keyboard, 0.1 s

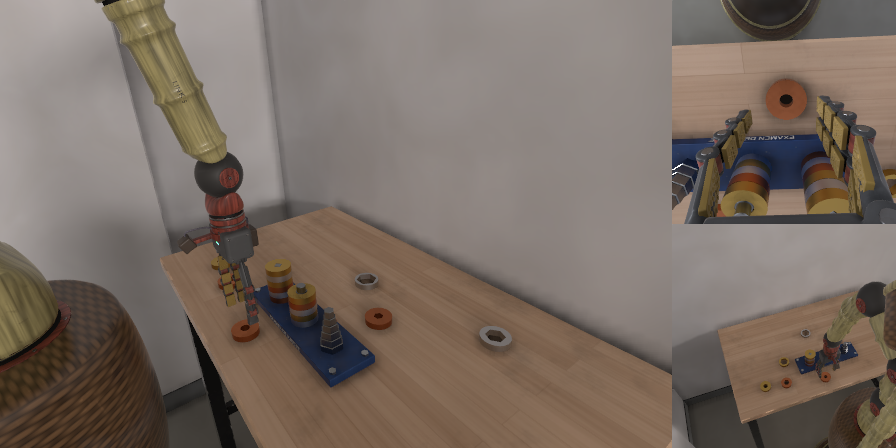R -216 462 657, 0 100 0, -56 0 83, 76. Base. Camera 533, -2 41 91, 100 6 0

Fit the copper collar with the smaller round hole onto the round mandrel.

> a1 f6
